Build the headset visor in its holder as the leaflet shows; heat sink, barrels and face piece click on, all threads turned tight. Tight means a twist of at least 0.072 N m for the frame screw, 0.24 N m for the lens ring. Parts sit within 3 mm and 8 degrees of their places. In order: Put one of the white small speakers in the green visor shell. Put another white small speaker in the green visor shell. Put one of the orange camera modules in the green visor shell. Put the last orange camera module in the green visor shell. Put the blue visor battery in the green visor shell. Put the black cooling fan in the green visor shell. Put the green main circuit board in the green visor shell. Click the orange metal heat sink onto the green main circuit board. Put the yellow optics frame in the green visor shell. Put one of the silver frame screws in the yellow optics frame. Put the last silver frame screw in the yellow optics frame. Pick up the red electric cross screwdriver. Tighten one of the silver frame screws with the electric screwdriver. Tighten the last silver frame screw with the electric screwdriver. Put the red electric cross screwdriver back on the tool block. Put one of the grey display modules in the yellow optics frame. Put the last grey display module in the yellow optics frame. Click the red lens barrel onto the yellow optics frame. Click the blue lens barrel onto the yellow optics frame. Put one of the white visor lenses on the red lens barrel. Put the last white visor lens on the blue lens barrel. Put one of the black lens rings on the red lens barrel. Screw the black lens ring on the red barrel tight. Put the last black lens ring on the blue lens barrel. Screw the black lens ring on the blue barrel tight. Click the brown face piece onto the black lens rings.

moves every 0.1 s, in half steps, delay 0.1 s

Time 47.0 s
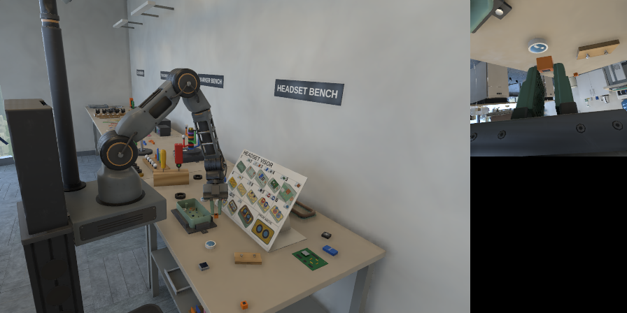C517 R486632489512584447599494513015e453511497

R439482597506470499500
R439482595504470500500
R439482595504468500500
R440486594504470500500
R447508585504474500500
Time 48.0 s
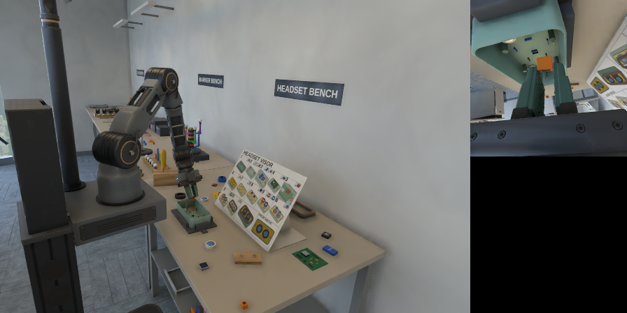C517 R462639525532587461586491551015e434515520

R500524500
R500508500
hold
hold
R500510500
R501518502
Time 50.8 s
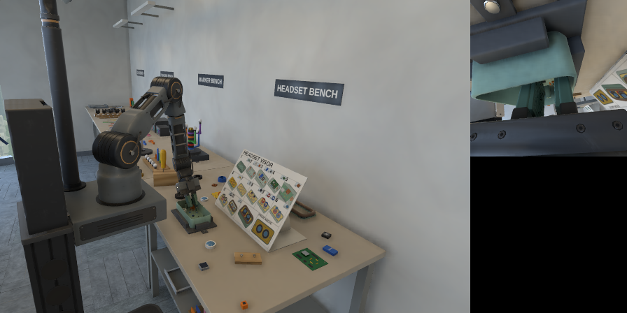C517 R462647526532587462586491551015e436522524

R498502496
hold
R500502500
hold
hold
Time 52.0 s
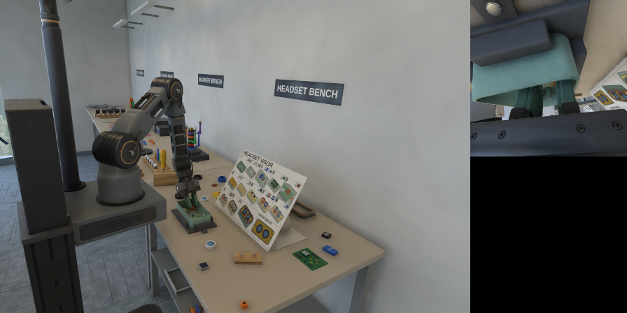C517 R461647526532587462585491551018e436522524

hold
R500472500
R501442497
R502412495
R506402484498506501512
R518426449496520500500
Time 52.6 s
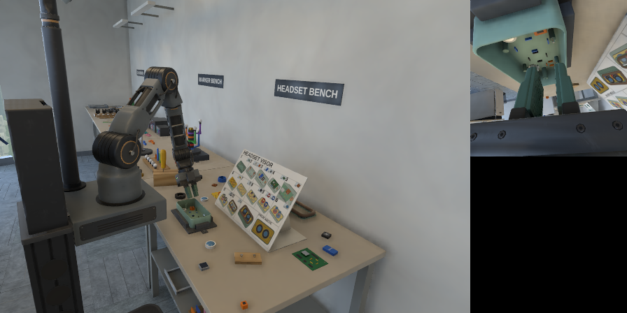C517 R462630524531587461586491550018e431509513

R534462413496532500500
R543488394496538500500
R543500389494540501500
R541506390494542501500
R542506387495544503500
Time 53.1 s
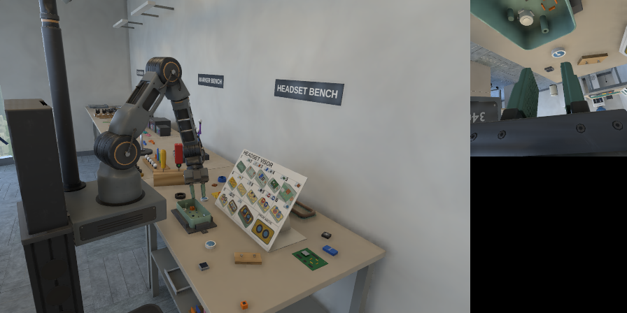C517 R473626497515585450598494517030e442505499

R542506387495542503500
R541506390494542501500
R541506390494542501500
R543506389495542503500
R543504389496542502500
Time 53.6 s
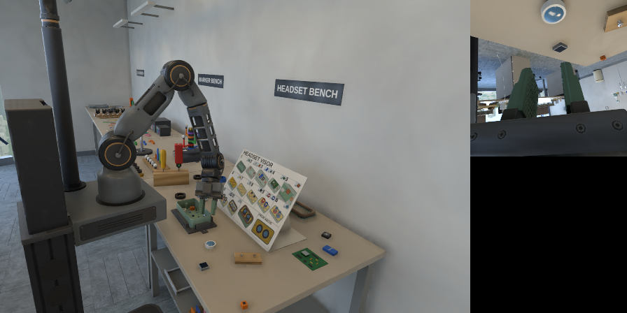C517 R484627467491583445597496478030e456508483

R541504390496542502500
R542506392495542504500
R544506391495542504500
R544506391495542504500
R543506394497542504500
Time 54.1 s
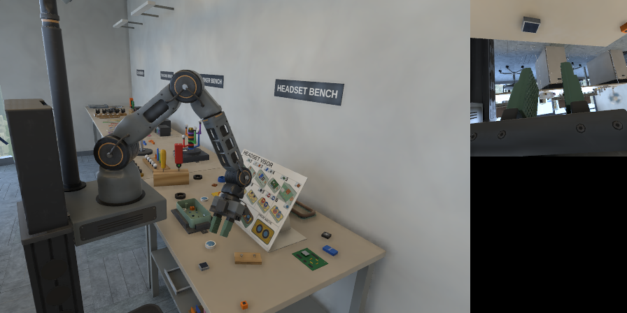C517 R496628437466581451581498442030e467516464

R543506394497542504500
R544506391497542504500
R544506391497542504500
R542508396498540505500
R537516410498536505500
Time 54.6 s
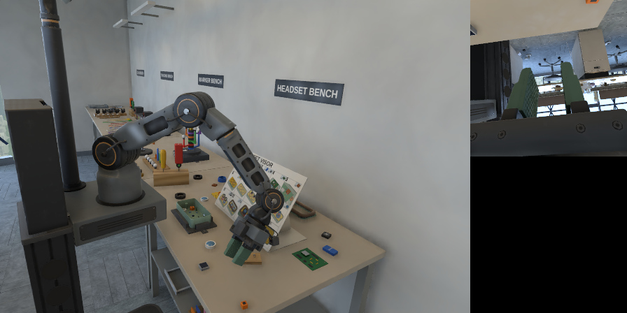C517 R508630408447578468552501415030e475534444

R530528428499530503500
R518538458498516501500
R505542487
R502528499
hold
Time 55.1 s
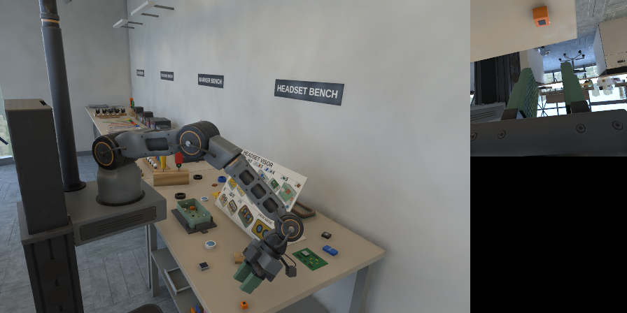C517 R512638398441577475540501408030e478549437

hold
hold
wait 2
R500518500500502500500
R500536500
R499544498
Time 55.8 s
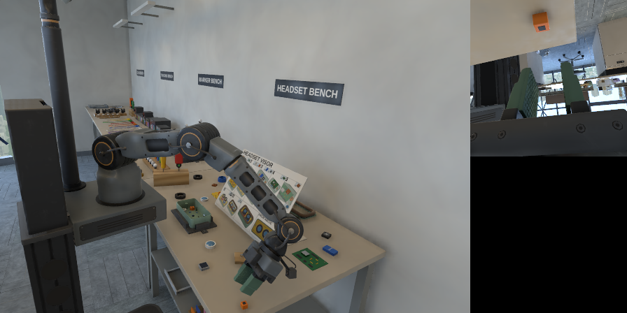C517 R512641398441577475539500408030e479553437

R499540498
R498536501
R500530500
R500518500
hold
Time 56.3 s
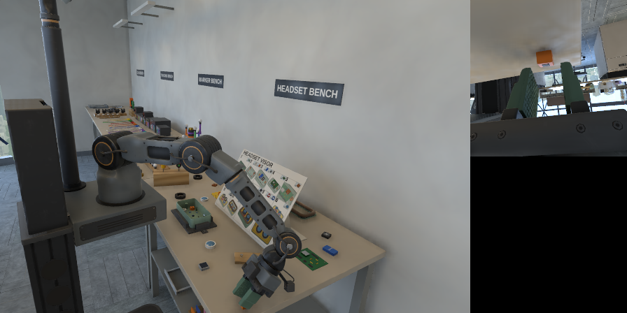C517 R512651398441577475539501408030e480560436

hold
R501500502500500500482
hold
R500500500
hold
hold
